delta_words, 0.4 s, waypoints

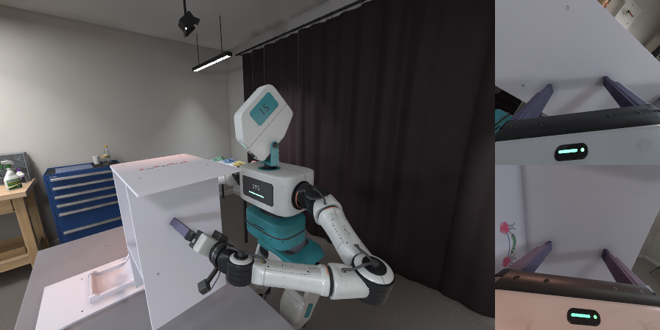R -372 355 824, 65 2 -76, -76 0 -65, 127. L -201 355 621, -67 2 75, -54 -70 -47, 127. Base. Camera 703, -1 22 98, 100 3 0

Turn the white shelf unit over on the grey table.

R right 21 up 16 near 19 tipaway 1 ccw 1 tipright 3 open 1 L left 4 up 18 away 17 tipaway 3 tipright 2 open 1 B500500500
